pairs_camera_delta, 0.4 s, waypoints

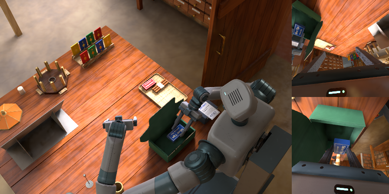R 184 196 1937, -46 82 35, 69 58 -44, 53. L -124 120 1730, 1 -11 99, -100 8 1, 128. Base. Camera 1848, -6 -56 -83

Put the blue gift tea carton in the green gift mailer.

R: position x=-13 y=+39 z=+30 rotation rx=-0.1 ry=-0.2 rz=-0.5 grip=-4 | L: position x=+0 y=+0 z=+0 | base forward=+0 left=+0 turn_left=+0.0
